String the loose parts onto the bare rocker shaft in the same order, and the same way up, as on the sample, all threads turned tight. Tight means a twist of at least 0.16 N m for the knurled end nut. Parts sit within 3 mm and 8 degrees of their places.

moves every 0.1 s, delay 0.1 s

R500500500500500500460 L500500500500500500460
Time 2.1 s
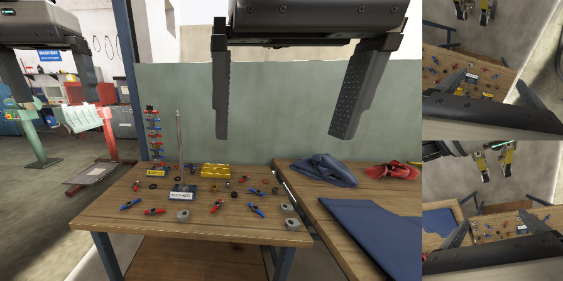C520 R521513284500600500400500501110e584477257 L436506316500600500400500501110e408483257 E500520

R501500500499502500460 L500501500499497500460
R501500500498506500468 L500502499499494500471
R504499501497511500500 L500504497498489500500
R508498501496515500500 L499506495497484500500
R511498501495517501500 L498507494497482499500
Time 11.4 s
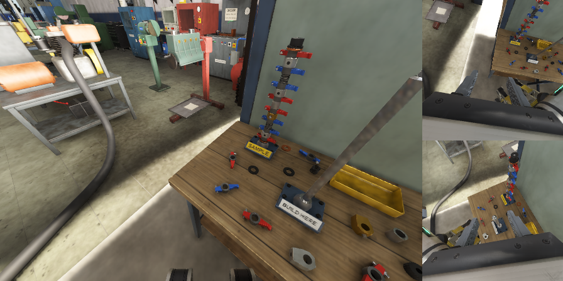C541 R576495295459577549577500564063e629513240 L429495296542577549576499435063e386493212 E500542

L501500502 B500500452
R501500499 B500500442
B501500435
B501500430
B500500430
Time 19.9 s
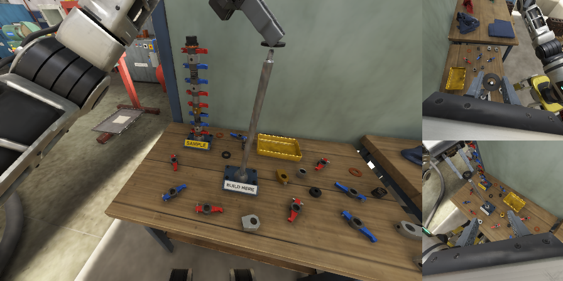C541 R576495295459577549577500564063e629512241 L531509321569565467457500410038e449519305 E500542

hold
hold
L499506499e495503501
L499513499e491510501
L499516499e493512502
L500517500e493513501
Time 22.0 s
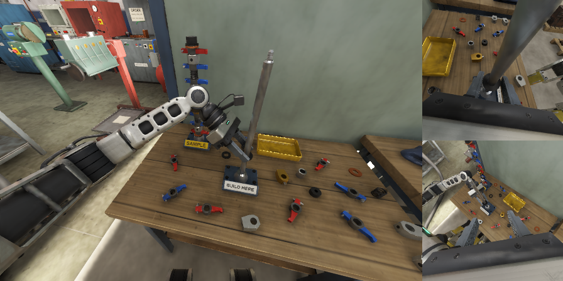C541 R576495295459577549577500564063e629513240 L531581321569565467457500410038e436562300 E500542

L500543500
L500533500
L500523500500499500518
L500511500
L500503500
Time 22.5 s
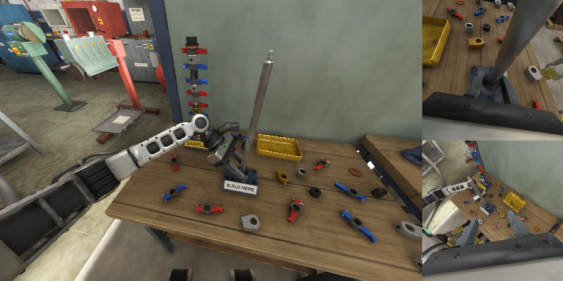C541 R576495295459577549577500564063e629513240 L531600321569564468458500409052e436571295 E500542

hold
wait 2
R502503501500504500500 L492492504
R505507503501509500500 L482484508
R511516506501513501500 L472476510500498500500
R516524509501516501500 L464471510500495500500
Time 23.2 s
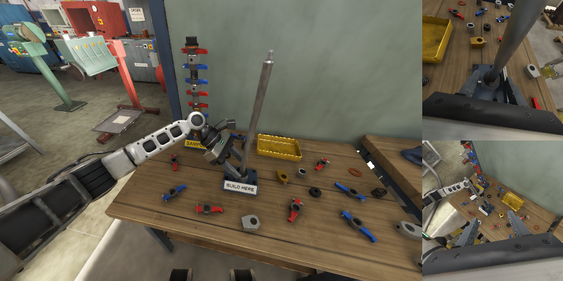C541 R577497296462576552581500559063e629514240 L527597323569565468458500409056e434570295 E500542

R519530512502518501500 L458470506500492500500e460488493
R520532513502518501500 L455472501500490500500e456489488
R522534512501518501500 L455475496500490500500e455491482
R523535513501518500500 L455477493499489500500e456491477
R522535513502518500500 L454478491499489500500e457489474
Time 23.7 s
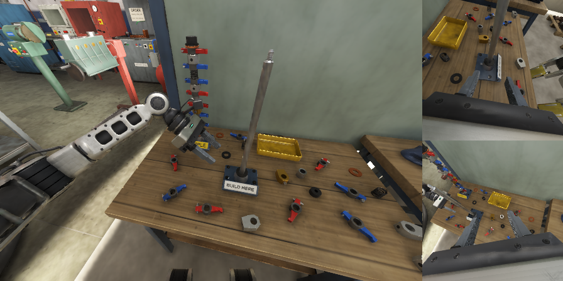C541 R588513302480574564596501529063e632527234 L504581325573565479472501404056e412564290 E500542

R522534512502518500500 L453478490500489500500
R522534512502518500500 L453479490500488500500
R521533512502518500500 L454479490499488499500
R521533512501518500500 L454479489499488499500
R521533512501518500500 L453479489500488500500
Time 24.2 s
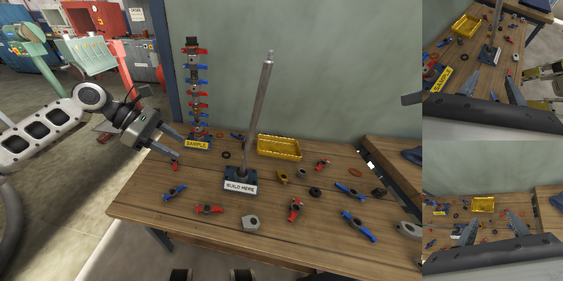C541 R600532309503572570600500495063e632538226 L479569320577564496495500400056e389557273 E500542

R521533511502518499500e498509494 L453479490500488500500
R521533511502518499500 L453479490499488500500
R521533511502519499500 L453478490499488500500
R521534511501519499500 L453478489500487500500
R521533512502518499500 L453479489500488500500
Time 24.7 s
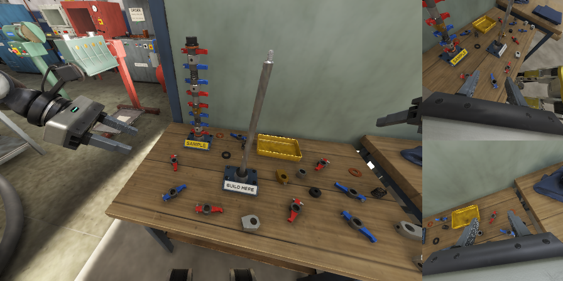C541 R611551315528570566592500461063e631542223 L453557314575564514519500402056e374541247 E500542

R522534512502518499500 L453479490500488500500e501452450
R522535512501518499500 L452478490500488500500e506462453
R522535512501518499500 L452478490500488500500e510469460
R522536512501518499500 L453479490499487500500e511477465
R523539512501518499500 L456481491499487500500
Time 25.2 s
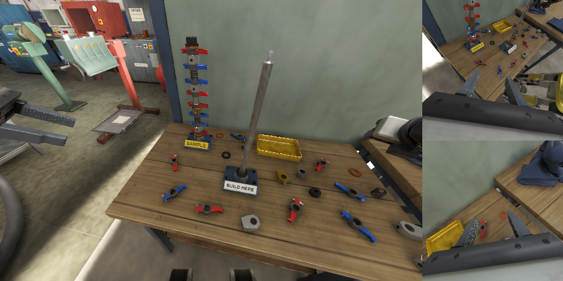C541 R623569321550567554573500432063e632536229 L426545309570564532542500409056e375517220 E500542

R523541512501518499500 L467486493500490500500e507494479
R523543512501517499500e495493537 L481492496500493501500e503502487
R523544511501516499500 L492497499500496501500e500505496
R521543510501514499500
R515532507501510499500
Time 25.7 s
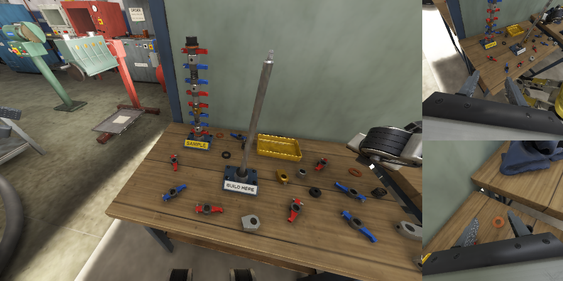C541 R636593328567565536547500412063e630531248 L411539305563564543557500418056e378514210 E500542

R509521504500505500500
R504510502500502500500
R501503501
hold
hold
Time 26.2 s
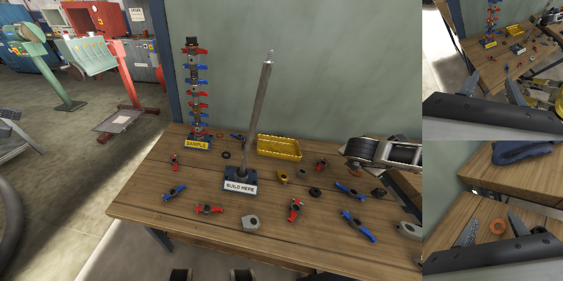C541 R641603330571564529538500408063e628532256 L411539305563564543557500418056e377515210 E500542

R500509497500500501500
R500518495
R501521496
R500518498
R500510500
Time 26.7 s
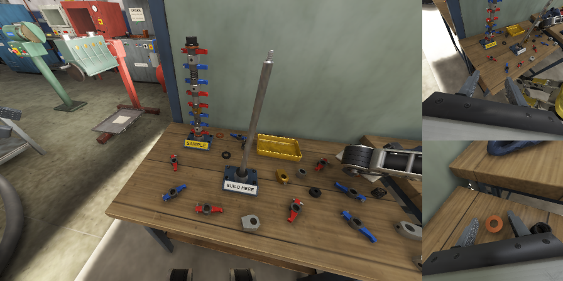C541 R642610328571564529538500408063e627534257 L411539305563564543557500417056e377515210 E500542

R500503500
hold
R500501500500500500460
R500501500500500500460
R500501500500500501460
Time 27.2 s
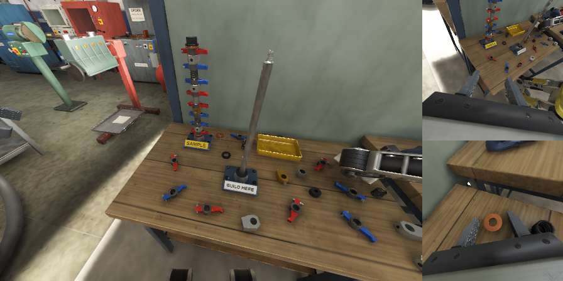C541 R642611328571564529538500407047e627535258 L411539305563564543557500417056e378515210 E500542

R500501500500500501461
R500500500
R499490500500499500500
R498477500500498500500
R495462500500496500500
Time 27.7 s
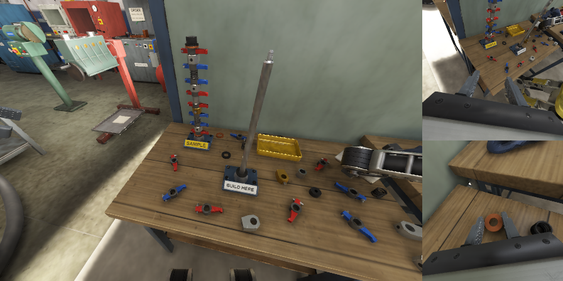C541 R641608328570564530539500408038e627534257 L411539305563564543557500417056e377515210 E500542

R491454499500495500500
R485451498500493500500
R480452498500491499500
R474455497500490499500
R469458497500490500500
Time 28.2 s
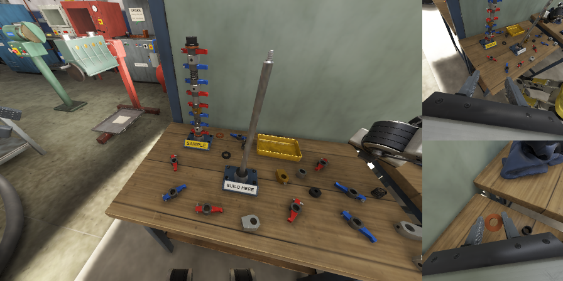C541 R633583327566564539551500414038e631532245 L411539305563564543556500417056e377515210 E500542

R466460497500489500500
R464462496500488500500
R461464495500487500500
R460465496500486500500
R459465496500486500500
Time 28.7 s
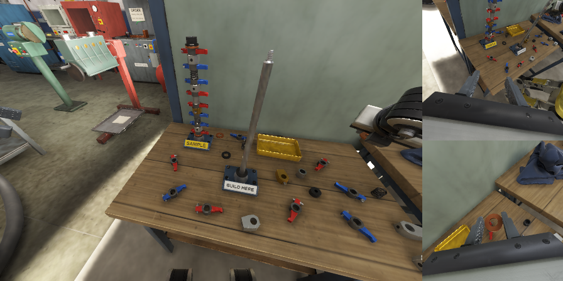C541 R613562325555564553570500428038e631530242 L411539305563564543556500417056e377515210 E500542

R459466496500486500500
R459466496500486500500
R459465495500486500500e494480514
R459465494500486500500e493476513
R459465494500486500500
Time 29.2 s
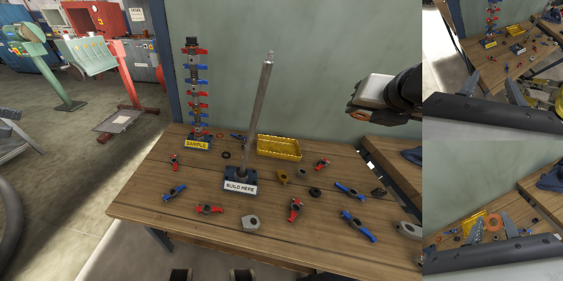C541 R591543323539564566586500449038e629523248 L411539305563564543557500417056e377515210 E500542

R459466495500486500500
R459466495499486500500
R459465494500486501500
R458465494500486501500
R458466495500486500500
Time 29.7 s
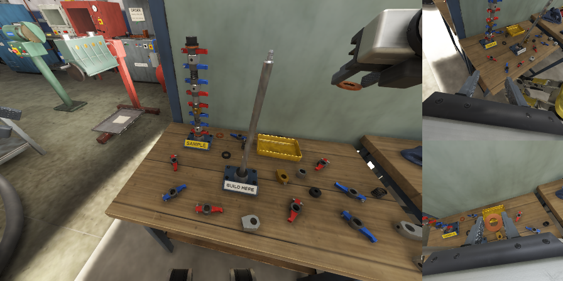C541 R568523319520564574597500474038e624509256 L411539305563564543557500418056e377515210 E500542

R456468496500486500500e480472513
R454472499500487500500e477472514
R452476502500487500500e475475517
R451486508500488500500e473481520
R453495512501490501500e473486521
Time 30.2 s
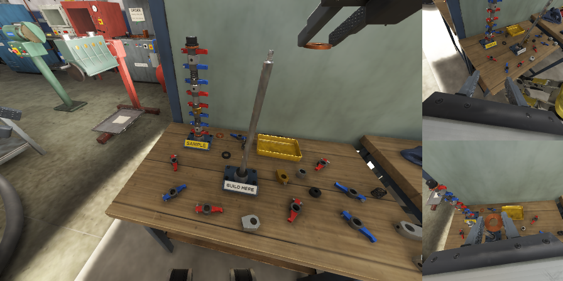C541 R543508319501565576600500499038e612495265 L411539305563564543557500418056e377515210 E500542

R465501512501493501500
R478504510500496500500
R490503506
R497501502
hold
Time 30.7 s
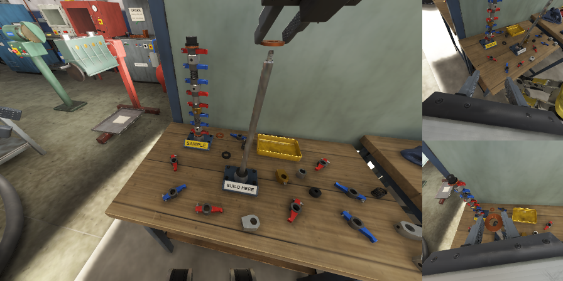C541 R529509324494565576600500508038e602490273 L411539305563564543557500418056e378515210 E500542

hold
R500506499
R500513499
R501516500
R501517500
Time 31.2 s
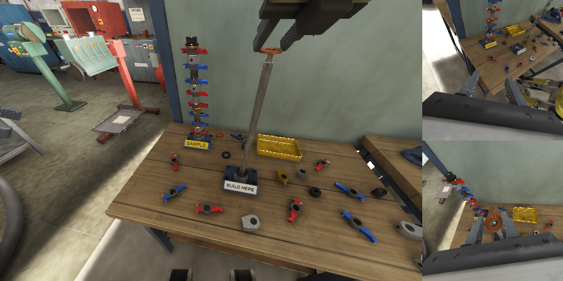C541 R529512324494564576600500508038e602491274 L411539305563564543557500417056e377515210 E500542

R500521500500501500500
R500527500
R499541500499502500500
R499554501497504500500e497511512
R500560502496504499500e494513515
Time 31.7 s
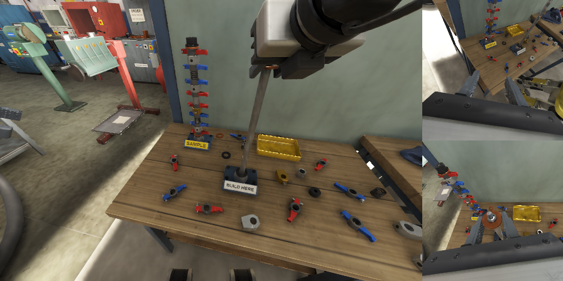C541 R529527324497563577600500505037e603495276 L411539306563564544557500418056e377515211 E500542

R500550503500504500500e491513516
R499550503500505500500
R499549503499505500500
R499550503499505500500
R499550503500505501500e485522521
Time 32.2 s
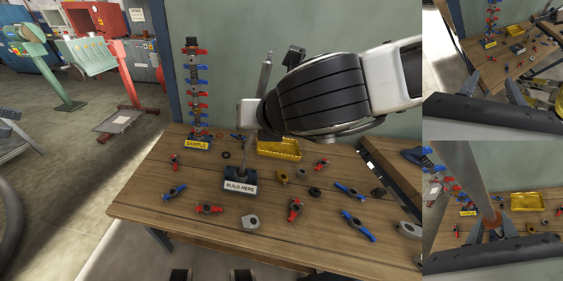C541 R529554323503564576600500496037e598503286 L411539306563564543557500418056e377515211 E500542

R499550503500505501500e484523520
R499549503500505500500e483525519
R499549503500504500500
R499549503500504500500
R499548503500504500500
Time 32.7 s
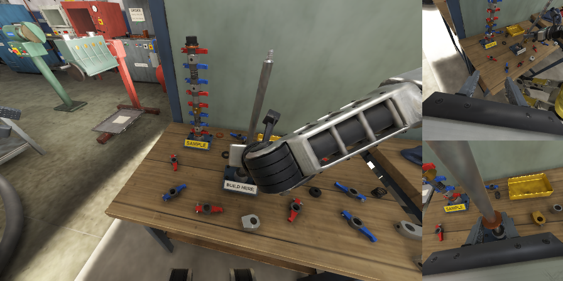C541 R530580323510564576599500487037e590516296 L411538305563564543557500417056e377515211 E500542

R499545503500504500500e485528511
R499536503
R499524503500501500519
R499513503
hold
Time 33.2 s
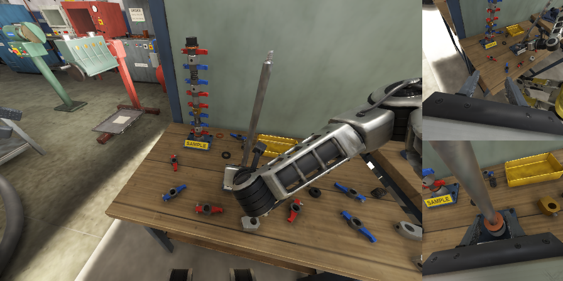C541 R529599324514564575598500482056e583530301 L411539305563564543557500418056e377515210 E500542

hold
hold
hold
R499493491
R498484482500501500500
R503477475501504500500e491489502
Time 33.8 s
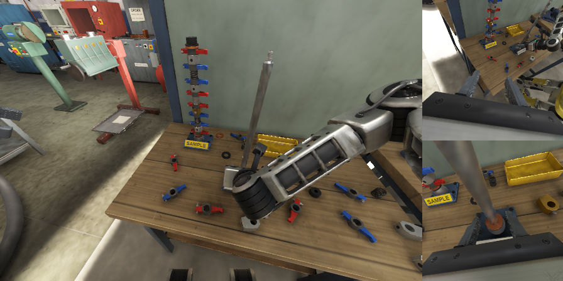C541 R529597321514564575598500482056e583531301 L411539305563564543557500417056e377515210 E500542

R511475475501508500500e490479502
R524482487502513499500e500484499
R537492502503517499496e516494494
R544501512503519499500e525499491
R545504517503519499500
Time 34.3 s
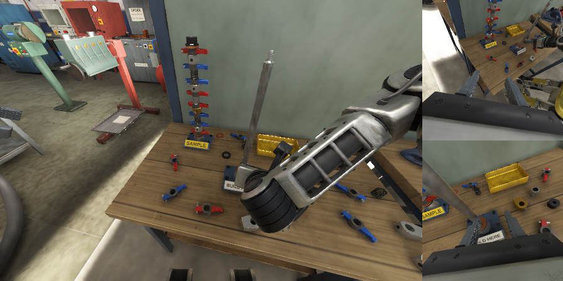C541 R541588315531561573592500461052e584524300 L411539305563564543556500417056e377515210 E500542

R544507519502519498500
R543510520501518498500
R542514521501518499500
R542516521500518500500
R544517519499516501500e521504487
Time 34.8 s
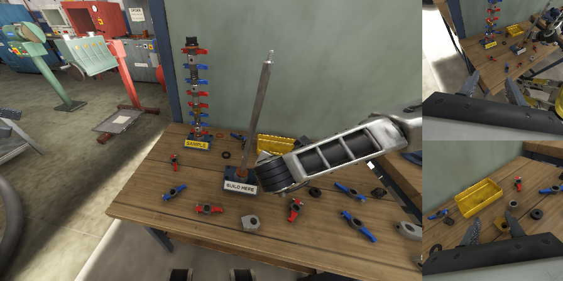C541 R565594325556558559573500431052e597527294 L411539305563564543557500417056e377515210 E500542

R546516517498513502500e523500484
R549510512498508503500e529498476
R551504508499503503500
R551499505499498502500e539503458
R551497505499496501500e539508452
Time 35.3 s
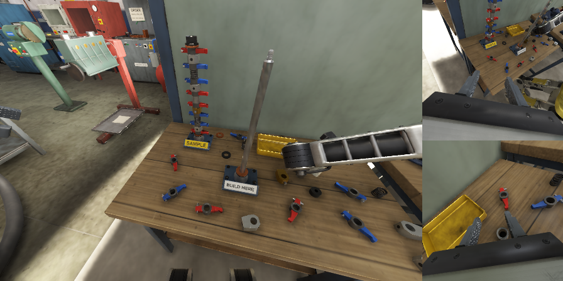C541 R592599332562563547561500420052e611527282 L411538305563564543556500417056e377515210 E500542

R550500508499496501500e530511456
R545504512499496501500e518506469
R528509514500498500500
R512511513
R502508509
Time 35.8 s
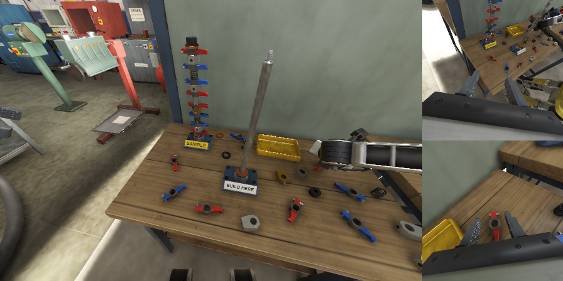C541 R614602338558564550565500424052e624531264 L411539306563564543557500418056e377515211 E500542

hold
hold
hold
R500508498
R501516496500501500500
R501518496
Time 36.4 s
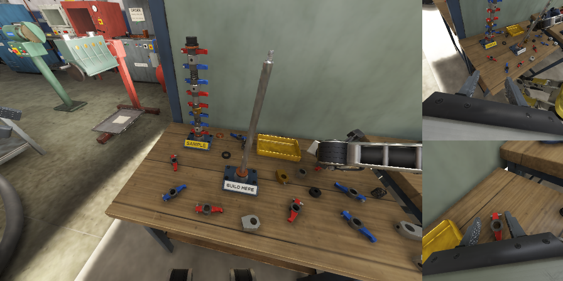C541 R614604339558564550565500424052e623532266 L411539305563564543557500417056e378515210 E500542

R500515498
R500509499
hold
hold
R500500500500500500460
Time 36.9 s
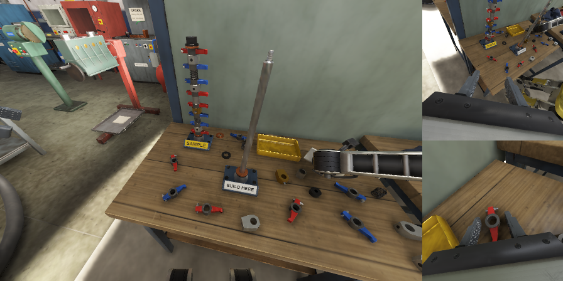C541 R614611338559564549564500423052e622534268 L411539305563564543557500418056e377515210 E500542

R500500500500500500460
R500500500500500500460
hold
R500498500
R499487500500498500500
R498474500500496500500
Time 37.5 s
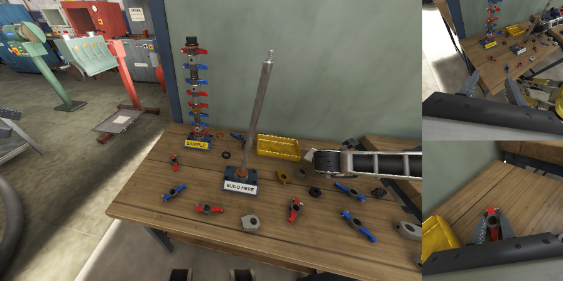C541 R614611338559564549564500423028e622534267 L411539305563564543557500417056e377515210 E500542

R496460499500494500500
R492450498500492500500
R487447498500488500500
R483448497500485500500
R478452496500484500500
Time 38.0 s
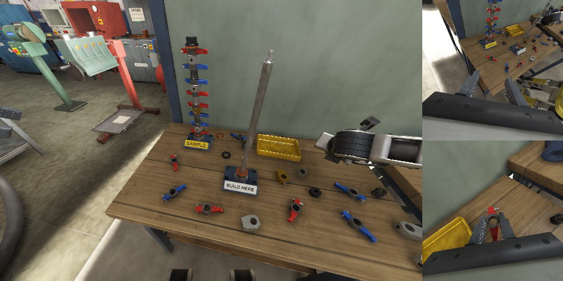C541 R610589337551565557575500433028e628530255 L411539305563564543556500417056e377515210 E500542

R475455495500482500500
R473460495500481500500
R472463495501481500500
R472465494501481500500
R473467494500481500500
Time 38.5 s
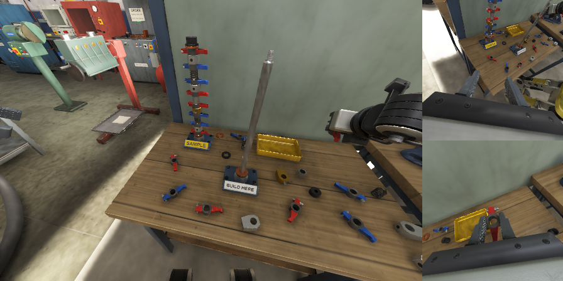C541 R597565334529564571593500462028e631529244 L411539305563564543556500417056e377515210 E500542

R473468494500481500500
R473468495500481500500
R473468494500482500500
R473468494500481500500
R473468493500481500500
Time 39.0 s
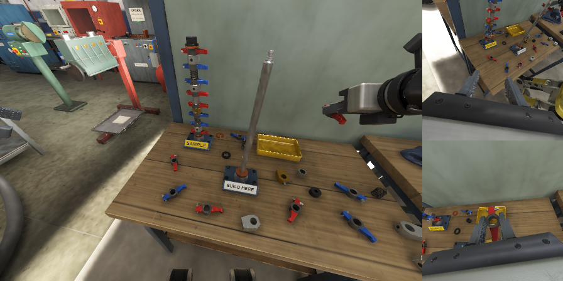C541 R582547331502564576600500497028e631528241 L411539305563564543556500417056e377515210 E500542

R474468493500481500500
R474468493500481500500
R473468493501481500500
R472468492501482500500e495483509
R472467492500481500500
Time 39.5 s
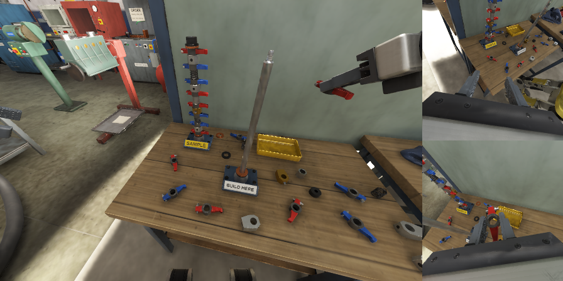C541 R567529327474564572594500533028e630523244 L411539305563564543557500417056e377515210 E500542

R471467492500481500500
R469469493500481500500
R465471493500481500500
R461474494500482500500
R455483496500483501500e484479522
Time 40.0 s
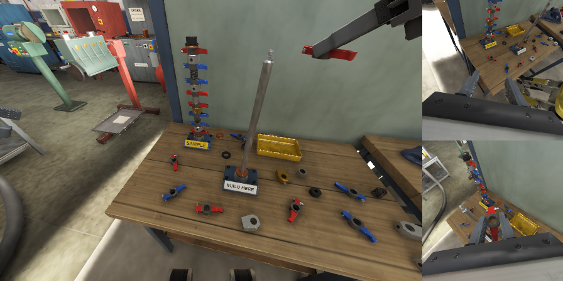C541 R550512323451565558576500565028e626512252 L411539305563564543557500418056e377515210 E500542

R453492499500484501500e482481523
R462499501500489500500
R474504501500494500500
R488503501
R497501500
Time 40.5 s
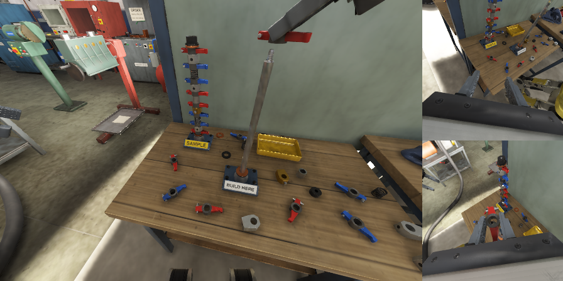C541 R529508323438565544559500581028e618503264 L411539305563564543557500418056e378515210 E500542

hold
hold
R501506499
R502512498
R502515498
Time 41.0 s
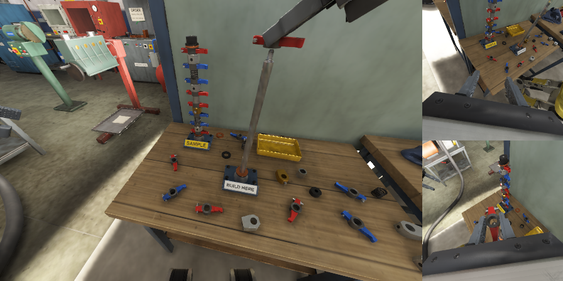C541 R528510323438564545558500581028e618503264 L411539305563564543557500417056e377515210 E500542

R500516499
R500521500500499500500
R500527500500497500500
R501536500500496500500
R501543500500495500500e508517496
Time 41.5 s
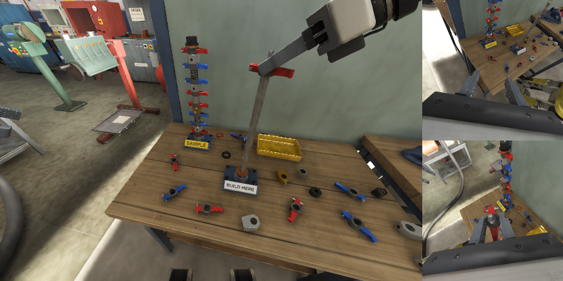C541 R528522322436564543556500583028e620509263 L411539305563564543556500417056e377515210 E500542

R501547500500493500500e507516496
R500547499500493500500
R500547500500493500500
R501547500500492500500
R501547500500492500500
